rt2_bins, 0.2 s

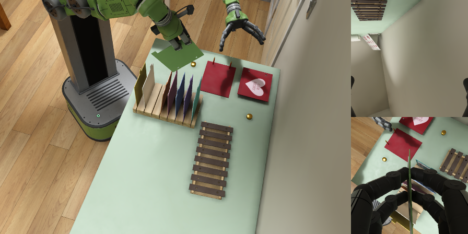R 615 72 404, 6 51 -86, 94 -31 -12, 0, tips 19 -5 145, 18 7 145, -18 7 145, -18 -7 146. L 635 384 215, 87 -43 -25, 47 87 13, 126, tips 18 86 139, 18 -86 139, -18 -86 139, -18 86 139. Base. Camera 1210 -461 1219, -39 35 -85, 60 80 6

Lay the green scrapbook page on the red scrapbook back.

0 121 166 107 156 169 101 255 128 128 128 128 128 128 128 128 128 128 128 128 98 126 118 175 163 86 0 128 128 128 128 128 128 128 128 128 128 128 128 128 128 128
